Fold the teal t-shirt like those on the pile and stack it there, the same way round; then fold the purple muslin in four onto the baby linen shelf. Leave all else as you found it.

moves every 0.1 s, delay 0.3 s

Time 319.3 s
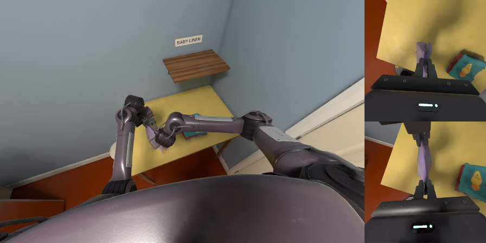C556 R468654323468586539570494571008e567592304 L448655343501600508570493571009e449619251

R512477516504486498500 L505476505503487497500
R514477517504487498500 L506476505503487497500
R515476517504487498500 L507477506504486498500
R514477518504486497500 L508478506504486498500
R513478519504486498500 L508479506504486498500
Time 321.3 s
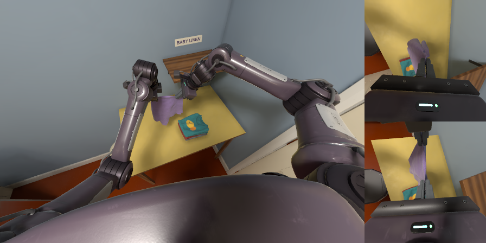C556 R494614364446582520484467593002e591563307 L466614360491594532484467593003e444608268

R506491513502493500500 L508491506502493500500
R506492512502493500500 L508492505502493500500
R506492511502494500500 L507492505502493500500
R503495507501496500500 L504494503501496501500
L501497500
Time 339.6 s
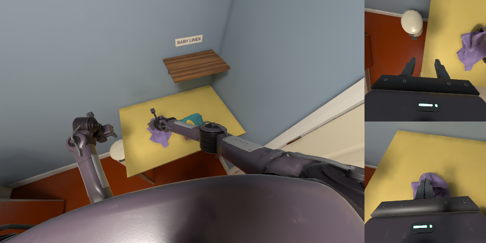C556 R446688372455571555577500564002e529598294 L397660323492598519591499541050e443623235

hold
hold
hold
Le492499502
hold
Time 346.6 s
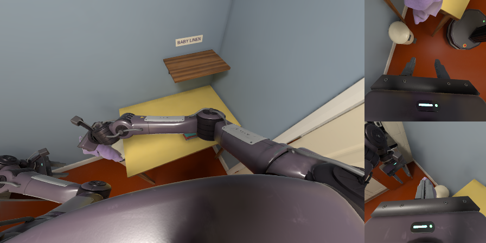C556 R390624306416553516519500598002e525586301 L352664281519597517564500423050e428618248

hold
hold
hold
R502500499
R502507499
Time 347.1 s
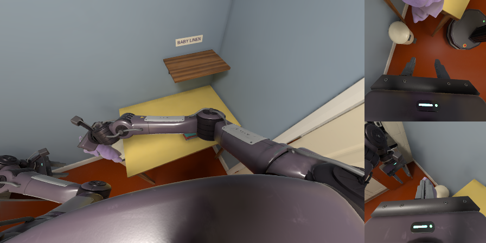C556 R390624306416553516519500598002e525586301 L352664281519597517564500423050e428618248

R502515499501499500500e497500498 L501499499500501500500
R502520500
R503521500500499500500
R505522500
R505521500500499500500 L502499500500501500500
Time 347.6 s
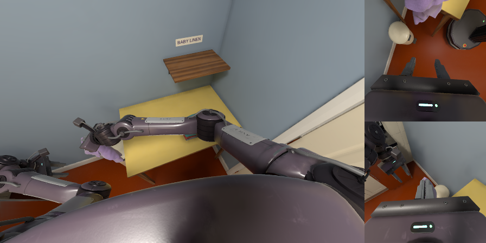C556 R390629306416553515518499598002e525587300 L352664281519597516563500423050e428617248

R506521501
R507520501500499499500 L502500500
R510520503500499498500 L502500500499501500500
R513519504500498498500 L502500500
R519519507e508501504 L501500500
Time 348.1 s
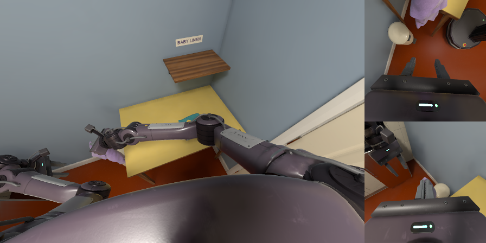C556 R392642307417553514516500599002e526591298 L352665281520597516563500422050e428617248

R523518509500499499500e512501505 L502500501500501501500
R527517512500498498500 L503500501
R529517512499498497500 L503501501
R530515512499498498500 L502501501500501500500
R530513512500498498500 L503501501500502501500
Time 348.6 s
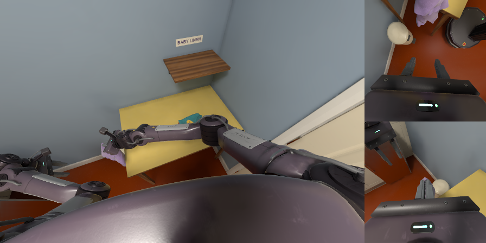C556 R399652311418556512514499599002e531593299 L352665282520597515561500421050e428618248

R531512513500498498500 L506501503499502502500
R531511512500498498500 L510502505499502502500
R532510513500499497500e518495508 L513502507499502502500
R532509513500498497500e518494508 L516503509499502502500
R533509513500498498500e519495506 L519504511499502502500
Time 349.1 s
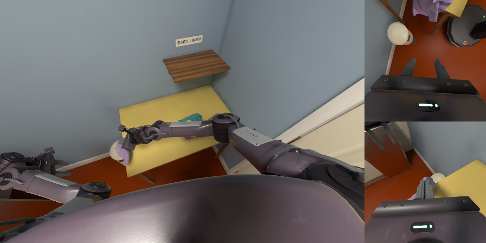C556 R415660318420559509510500599002e543594302 L353667283518597513559500420050e429618247

R534508513500498498500 L521504512499502501500
R535507513500498497500 L522504512499503502500
R534506512 L523504512499503502500
R533505512499499498500 L523505512499502502500
R533505512499498497500 L523505512499502502500
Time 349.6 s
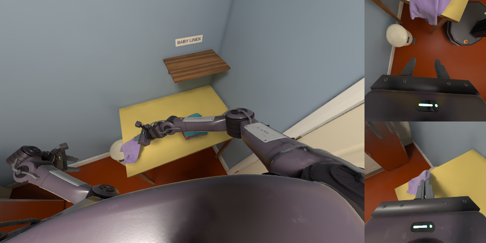C556 R434666326423564506507499600002e557590306 L363669290515598510556500417050e436620244

R532503512500498497500 L522505511499502502500
R531503512e516491503 L521504511499502501500
R530503511500499498500 L520504510499503501500
R530502510500499497500 L520504510499503502500
R529501510500499497500 L520505510499503502500
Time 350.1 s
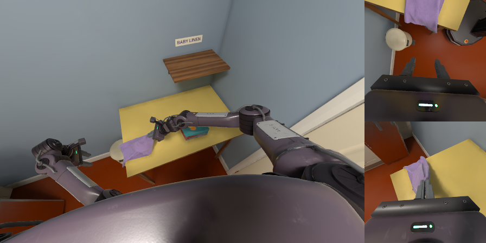C556 R452669334426567503504500600002e568587307 L375672297512599507552500415050e442622240

R527502509500499498500 L520505510499503502500
R526502509500499498500 L520505510499503502500
R525501509500499498500 L519505510500503502500
R524500509500499498500 L518505508500502501500
R522501507500499498500 L517504508500502501500
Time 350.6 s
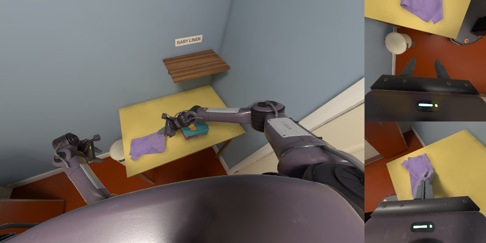C556 R466670339429570502503500600002e574584307 L384675302509600504547499412050e444623237

R521501506500500498500 L517504508500502501500
R520500506500500498500e505492502 L516504507499502501500
R518499506500499498500 L515504507499502501500
R515499505 L512503506500502501500
R509500502500500499500 L507502503
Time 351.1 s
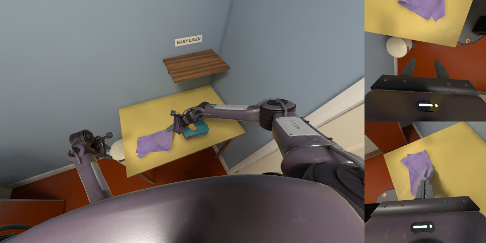C556 R479671345432573501502500600002e581580307 L395678308506600503543500410050e444623233

R503499500
hold
hold
hold
hold
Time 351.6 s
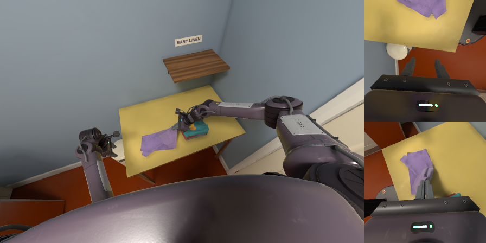C556 R484672347433575501501500600002e582578307 L399680310505600502541500409050e444624233

R499500499 L500499499
hold
L500499499
hold
hold
L507501501
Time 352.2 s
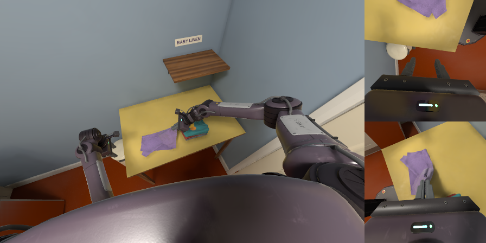C556 R484672347433575501501500600002e582579307 L399680310505600502541500409050e444624233

L515503503500501500497
L521504503
L523505503500501501500
L526505504
L527506505500501500496
L528507506500501500500
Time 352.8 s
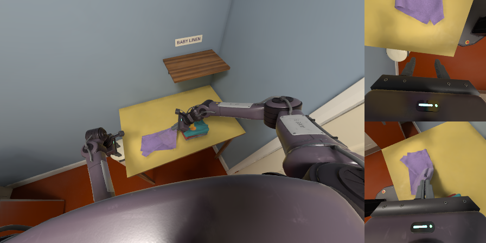C556 R484672347433575501501500600002e582579307 L406681312505600502540500408050e445624231

L529506506
L529506506500501500500
L528506505500501500497
L526505504500501501500
L524505504
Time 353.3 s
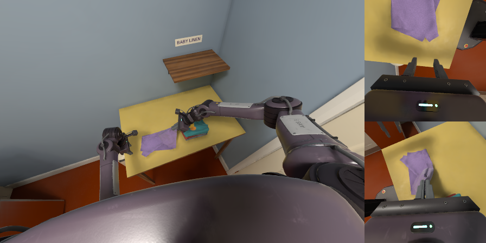C556 R484672347433575501501500600002e582579307 L421685316504600502539500408044e446624229

L520505504500501500500
L516503503
L509501501
L503500500
hold
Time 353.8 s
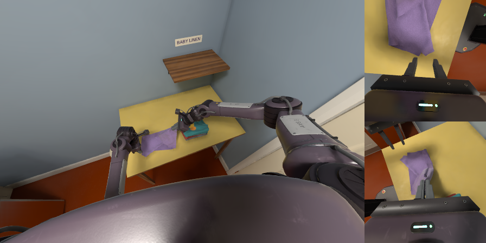C556 R484672347433574501501500600002e582579307 L434688319503600501537500407041e445624228

hold
L499499500500492500497
L498499501500484500500
L497500501500480500500
L497500501500477500500
L497500502500475500496
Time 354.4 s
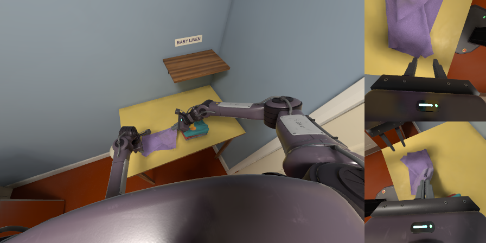C556 R484672347433575501501500600002e582579307 L435688319503600501545500411041e445624229

L497501502500473500497
L497501502500471501500
L497501503500469501500
L496501503500468500500
L497502502500469500500
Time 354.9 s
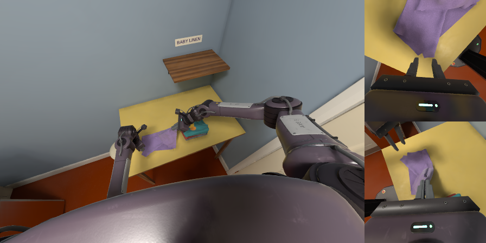C556 R484672347433575501501500600002e582579307 L433689321502600502577499436035e446624230

L498501501500481500500
L499500500500494500500
Le494500502
L500499499
Le493500501
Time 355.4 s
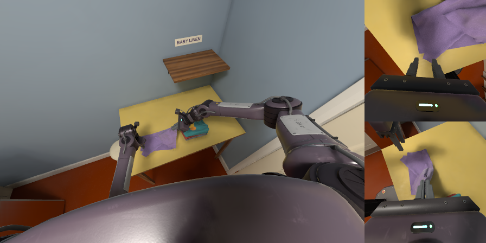C556 R484672347433574501501500600002e582579307 L432690322501600502599500485035e446624232

hold
Le493499504
L500500499500497500496
L498501501500484500500
L497502502500470500500
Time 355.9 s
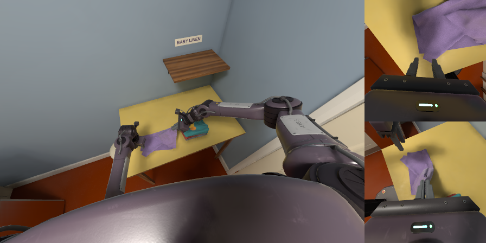C556 R484672347433575501501500600002e582578307 L432690322500600502599500485035e443624232

L497503503500464500500
L497504504500462499500
L496505505500462499500
L495506505500462500500e500498513
L495508504499463500500
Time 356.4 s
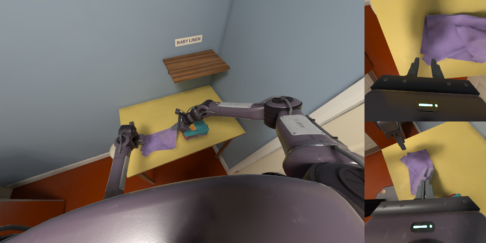C556 R484672347433575501501500600002e582579307 L431691324499600502597500523031e443623233

L495508504500463500500
L497508504500463500500
L498509503500465500500
L498509503500468499500
L498509503500472500500
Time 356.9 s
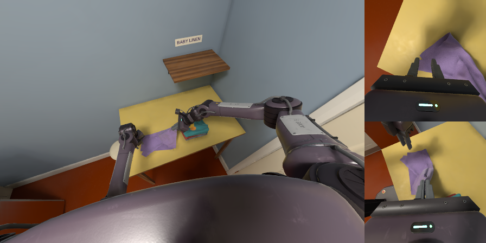C556 R484672347433575501501500600002e582579307 L428695327500600501557500582031e445622239

L499509502500481500500
L499509501500489500500
L499509500500492500500
L499509500500493500500
L500509500500494500500
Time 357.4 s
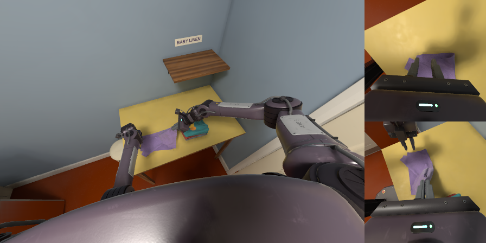C556 R484672347433574501501500600002e582579307 L427702329500600500503500600031e449620246

L500507500501495500500
L500504500
hold
hold
hold
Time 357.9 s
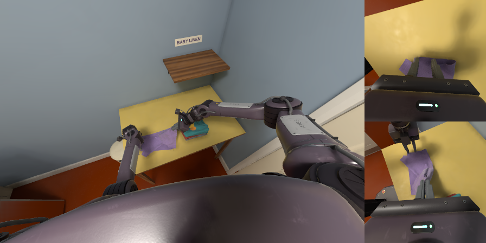C556 R484672347433574501501500600002e582579307 L427706330500600500491500600031e450619249

hold
hold
L499499498
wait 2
L499499499
hold
L500500499
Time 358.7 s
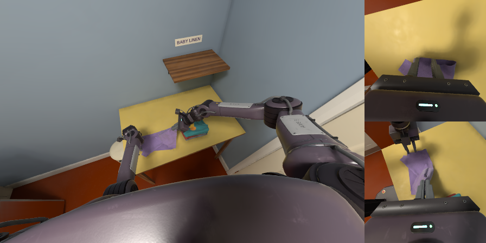C556 R484672347433574501501500600002e582579307 L427707330500600501491499600031e450619249

L500503499
L501506499
L501508499
L501508499
L500506498
hold
L500504498
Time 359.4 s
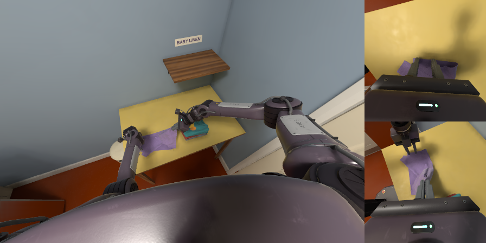C556 R484672347433574501501500600002e582579307 L427709330500600501491499600031e450618251

L500503498
L500503498500500500500
hold
hold
L500502497500500500493
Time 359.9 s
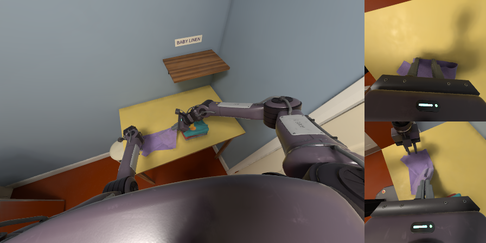C556 R484672347433574501501500600002e581579307 L427709330500600500491500600031e450618252

hold
L500502498500500500493
hold
hold
hold
L501503498500500500493
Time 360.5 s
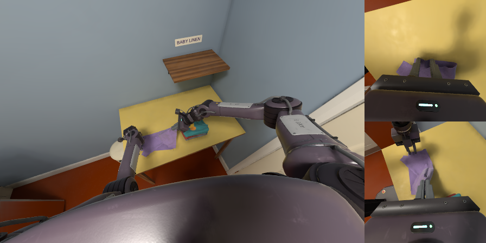C556 R484672347433574501501500600002e582579307 L427709330500600500491500600024e450618251

hold
L500502498
hold
L500502498500500500494
hold
L500503498
hold
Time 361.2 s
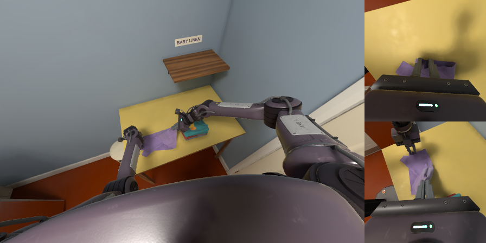C556 R484672347433574501501500600002e582579307 L427709331500600500491500600017e450618252

L500502498500500500496
hold
hold
L500503498
L500503498500500500495
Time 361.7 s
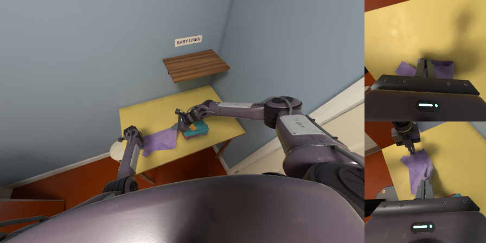C556 R484672347433574501501500600002e582579307 L427709331500600500491500600006e450618252

L500502498
hold
hold
L500503498
L500503499
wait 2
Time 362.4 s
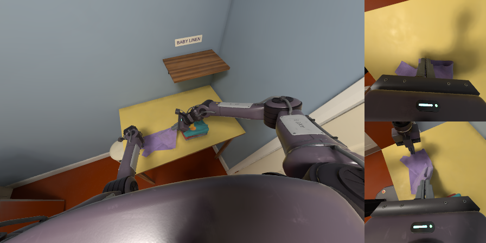C556 R484672347433574501501500600002e582579307 L427709331500600500491500600002e450618252

hold
L498499496
L497495494501499500500
R499499498 L496490493502499501500
L496487493502500501500
L497485492502500501500
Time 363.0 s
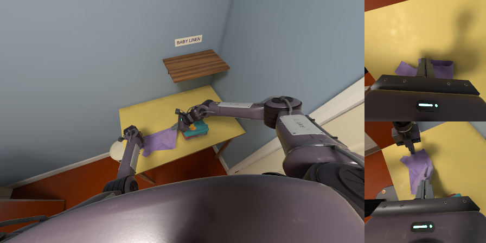C556 R484672347433574501501500600002e582579307 L426709330500600500491500600002e450619250

L497483491502500501500
R499500499 L497481491503501501500
L497479490503501501500
R499499498 L499476487504502501500
R499499498 L500473485505503502500
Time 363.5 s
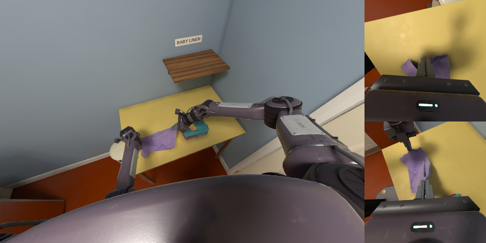C556 R484672346433574501501500600002e582579307 L425702327498600504490496599002e451621243

R499499498 L501471485505503502500
R499499498500501500500 L501469488504503502500
R498499498 L500467493505503503500
R498499498500502500500 L500467498506504503500
R498498497500502500500 L499466503506505503500
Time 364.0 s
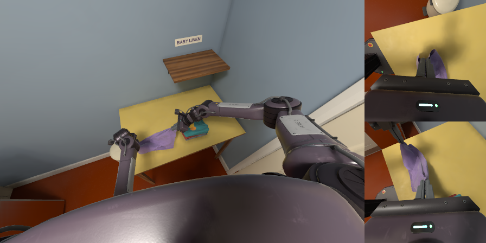C556 R483672346433574501501500600002e582579307 L425687320495599513496486599002e450624227

R499498496500502500500 L499465507507506504500
R498498495500502500500 L499464510507506504500
R498497495500502500500 L499464511507505504500
R498496496500502500500 L499464512507505504500
R498496495500502500500 L499466512507506505500
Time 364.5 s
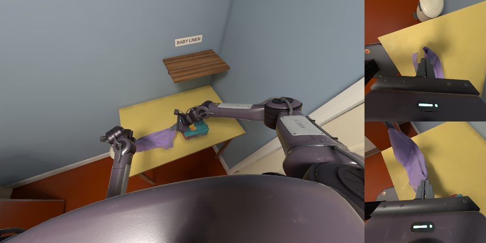C556 R482671345433574503504500600002e582579307 L425670321491597524505476597002e445624221

R498497495500502500500 L499467513507506505500
R498497495 L499469512506505504500
R498496494500502500500 L499471512505505504500
R498496494 L499473512505505505500
R498496494500501500500 L499474512505505505500
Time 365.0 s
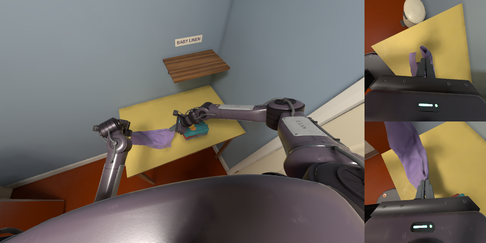C556 R481670343434575506508500600002e584579306 L424649328486591539518464591002e434623223

R498496494500502500500 L499476512504505504500
R498496494 L499478512504505503500
R498496495501501500500 L499479512504504503500
R498496495501501500500 L499481511504504504500
R498496495500502500500 L499483510504504504500
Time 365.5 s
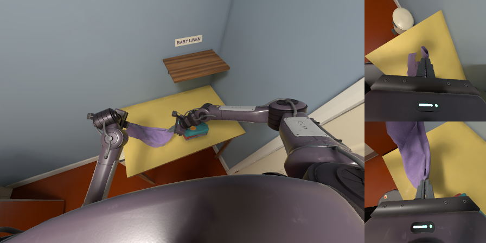C556 R480668341434575507512500599002e585579305 L423636335482586547529459586002e428622228

R498496495 L499485510503503503500
R498497495 L499486509503502502500
L499492504
L500497500501501501500
hold
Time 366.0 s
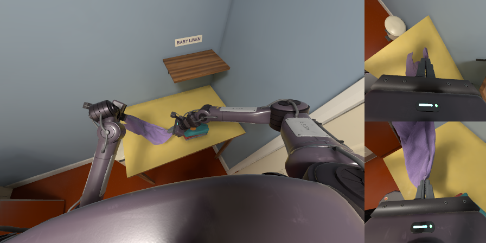C556 R479666338434575510514500599002e587579305 L423625342481582554538455581002e426621234

L500499498500500500500
hold
hold
hold
hold
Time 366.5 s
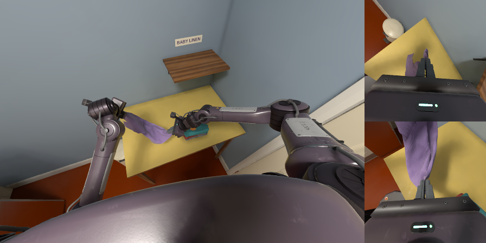C556 R479666338434575509514500599002e587579305 L423624343480581556540455580002e426621234

hold
hold
hold
hold
hold
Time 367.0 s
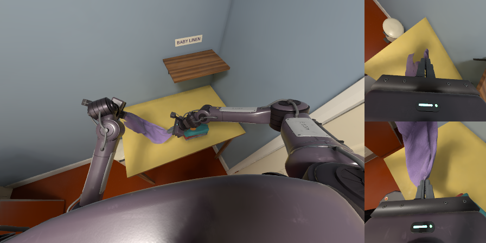C556 R479666338434575509514500599002e587579305 L422624343480581555540455580002e426621234

hold
R494503499500501501500 L502497500
R486506499500501503500 L504494500502501501500
R482509499501500504500 L505492500503501502500
R479509499501500504500 L506492500503501502500
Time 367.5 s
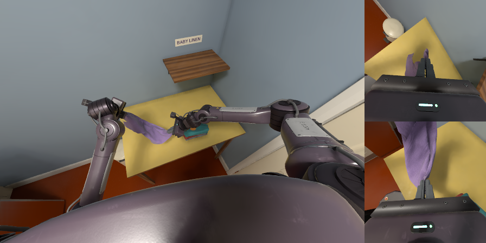C556 R479666338434575509514500599002e587579305 L422624343480581555540455580002e426621234

R477510499501500504500 L507490501503501502500
R475510500501500504500 L508489501503501502500
R474510500501501504500e475511501 L508489501503501502500
R472509501501501505500e474511500 L508488501504501502500
R471508500501500505500e473512499 L509488501504501502500
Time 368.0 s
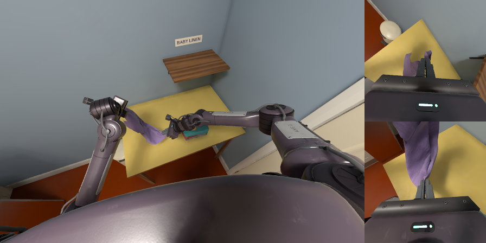C556 R468671338429570510515500599002e579586305 L425620344479578559542453577002e422619235

R471506500501500504500 L509488501504502502500
R471505501501500504500 L509487501504502502500
R472505501501500504500 L509488501504501503500
R473504501501501504500 L509488501504501503500
R474503501501501503500 L509489501503501502500
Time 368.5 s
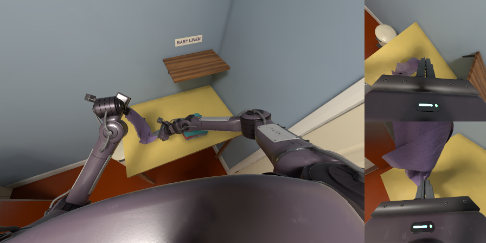C556 R453676339424564511515500599002e565592304 L430614345477573565546449573002e415616237

R476502501500500503500 L508490500503501501500
R479501502500500503500 L507491500503501501500
R482500501501500502500 L507492500502501502500
R485500500501500502500 L507492500502501502500
R492500500
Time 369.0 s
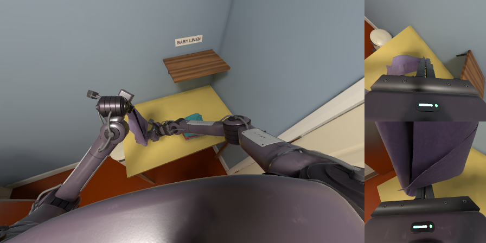C556 R436679340419558512515500599002e547597300 L434608346475567570550447568002e407611242

hold
hold
R502498499
hold
hold
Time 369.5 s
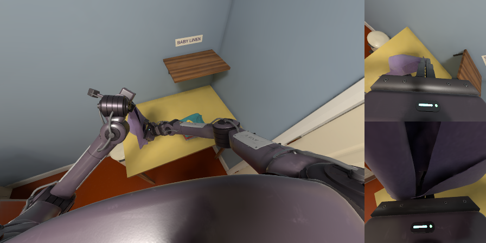C556 R430680341418556513515500599002e542598299 L436606347475565572551446567002e405609243

R502499499 L502499499
L503499499
hold
R502498499 L503499499
hold
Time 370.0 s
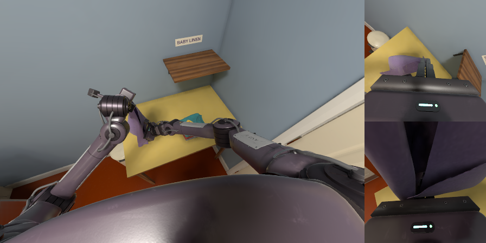C556 R431680341418556513515500599002e542598299 L436606347475565572551446567002e404608243

hold
hold
hold
hold
hold
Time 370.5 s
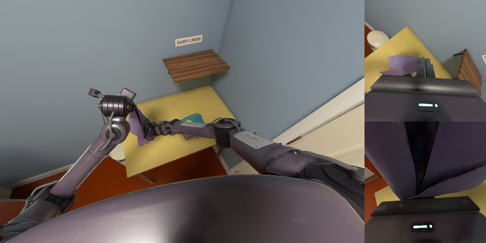C556 R431679341418556513515500599002e543598299 L437606347475565572551446567002e404608244

hold
R502499499500500500525
R503499498500500500528
R504498498
R504498498 L501498499
R505498499 L501498499501500501500
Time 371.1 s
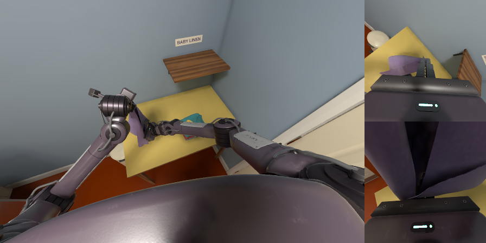C556 R431679341418556513515500599002e543598299 L437606347475565572551446567002e404608244

R506499499 L502498499
R508498498 L501497499501500501500
R512497496500500500505 L501497499502500501500
R521494497500501500500e521496505 L501495499504500501500
R528491497500502500508e530494506 L501493499505500501500
